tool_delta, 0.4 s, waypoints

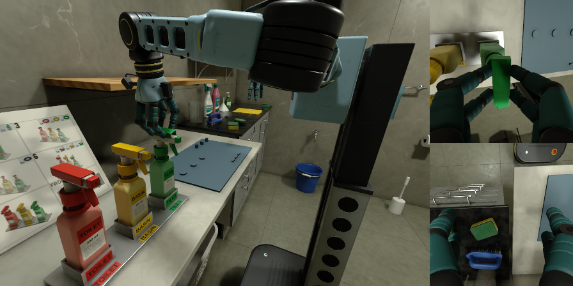R 237 121 1151, 0 100 0, -43 0 -90, 112, tips 19 -66 131, 19 66 131, -19 66 131, -19 -66 131. L -134 143 490, 7 98 19, 43 -20 88, 17, tips 19 16 130, 19 -17 131, -19 -16 130, -19 17 130. Base. Camera 376, 1 34 94, 100 -4 0

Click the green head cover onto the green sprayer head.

R500500500500500500500 L500502505524499500486t499480491i500531483m500528485r500473486
